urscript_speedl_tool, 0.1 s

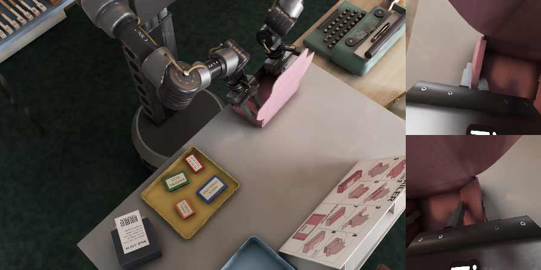R 112 1219 787, 43 86 -27, -62 7 -78, 41. L 240 1249 935, 34 89 -30, -66 0 -75, 9. Camera 1270, -5 87 49, 100 6 0

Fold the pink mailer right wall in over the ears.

speedl(in_tool([-0.030, 0.023, 0.049, 0.00, 0.00, 0.00]), a=5) # right
rq_move(162) # right
speedl(in_tool([0.000, -0.002, 0.000, 0.00, 0.00, 0.00]), a=5) # left
rq_move(255) # left
